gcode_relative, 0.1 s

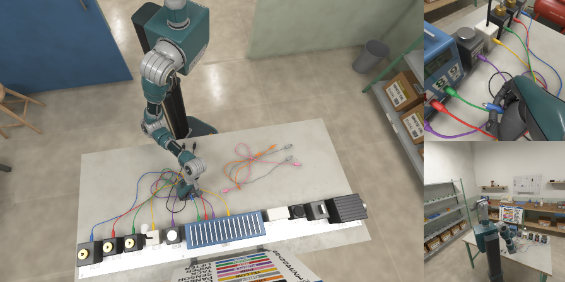R 343 -448 61, 41 -3 -91, -62 -74 -26, 1, tips 18 34 106, 19 56 108, 7 45 62, -10 43 56, -22 42 51. Base. Camera 497 -543 1142, -19 34 -92, 86 50 1

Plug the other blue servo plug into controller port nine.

G91 G1 X1.3 Y-7.9 Z-4.7 A-1.3 B-0.1 C-3.0 S0.3
M100 (thumb) 0.5 1.1 -0.2
M100 (index) 0.0 -1.1 0.1
